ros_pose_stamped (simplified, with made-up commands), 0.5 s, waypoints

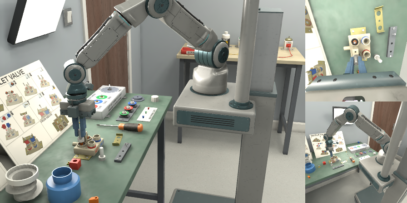R 457 420 79, 0 0 -100, -100 -4 0, 12. Base. Camera -77 1350 603, 26 -90 -36, -96 -28 0
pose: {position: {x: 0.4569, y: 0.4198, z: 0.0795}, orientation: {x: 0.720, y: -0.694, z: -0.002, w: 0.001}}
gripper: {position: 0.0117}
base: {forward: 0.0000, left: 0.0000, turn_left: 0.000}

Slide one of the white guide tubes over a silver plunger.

pose: {position: {x: 0.4563, y: 0.4196, z: 0.0684}, orientation: {x: 0.720, y: -0.694, z: -0.002, w: 0.002}}
gripper: {position: 0.0002}
